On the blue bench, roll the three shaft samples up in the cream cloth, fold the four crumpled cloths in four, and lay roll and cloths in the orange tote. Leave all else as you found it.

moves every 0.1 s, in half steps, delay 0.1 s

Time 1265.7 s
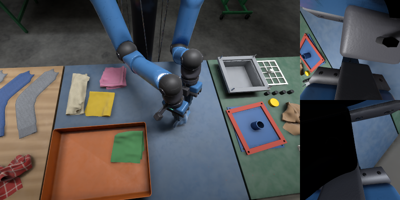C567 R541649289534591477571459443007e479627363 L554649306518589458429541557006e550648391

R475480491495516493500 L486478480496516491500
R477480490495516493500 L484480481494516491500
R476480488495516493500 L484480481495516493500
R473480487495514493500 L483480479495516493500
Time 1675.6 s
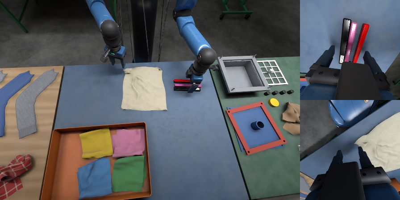C567 R465662371500600500596500472051e432613443 L567670346500600500501500600093e551618424

L496516500
L497514497
L497516499
L497514499
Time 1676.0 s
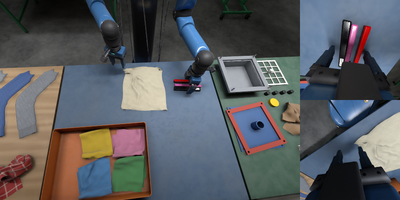C567 R465662371500600500596500472051e432613443 L567673346500600500501500600093e551618424

L497508499
hold
hold
L500500500500500500495
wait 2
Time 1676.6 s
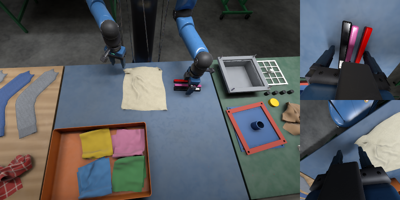C567 R465662371500600500596500472051e432613443 L566675345500600500501500600093e551618424

hold
L500498500500500500495
hold
L501500497500500500495
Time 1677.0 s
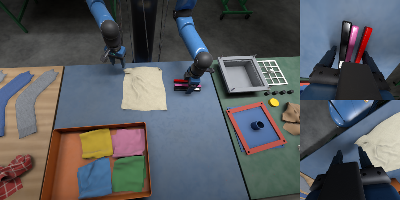C567 R465662371500600500596500472051e432613443 L566674345500600500501500600083e551618424

hold
L499500498500500500495
L499500498
L499500498500500500495
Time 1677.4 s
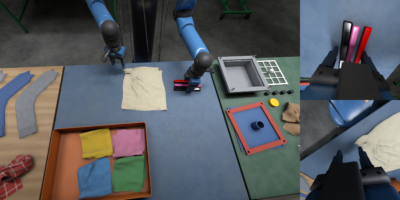C567 R465662371500600500596500472051e432613443 L566675345500600500501500600073e551618423

hold
L500498500500500500495
hold
L502500499500500500495
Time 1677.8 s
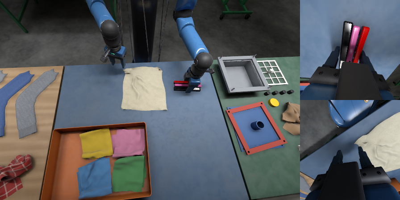C567 R465662371500600500596500472051e432613443 L566674345500600500501500600063e551618423

hold
hold
L500500500500500500495
hold
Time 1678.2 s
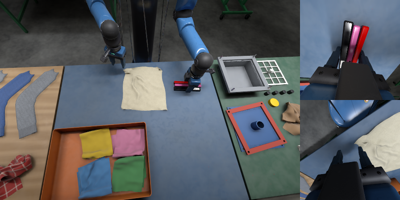C567 R465662371500600500596500472051e432613443 L567675345500600500501500600058e551618423

L498498501500500500495
hold
L500500500500500500495
hold
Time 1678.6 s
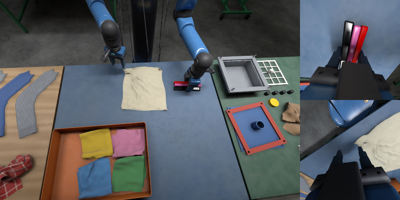C567 R465662371500600500596500472051e432613443 L566675345500600500501500600053e551618423

hold
hold
L500500500500500500504
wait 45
L500492500
L496486500
L487482501
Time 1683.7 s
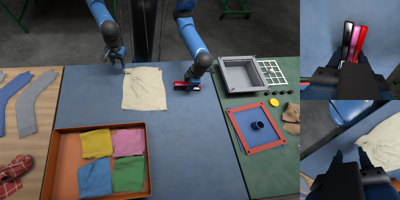C567 R465662371500600500596500472051e432613443 L566673345500600500501500600053e551618423

L477480503
L462484502
L448490504
L443494503
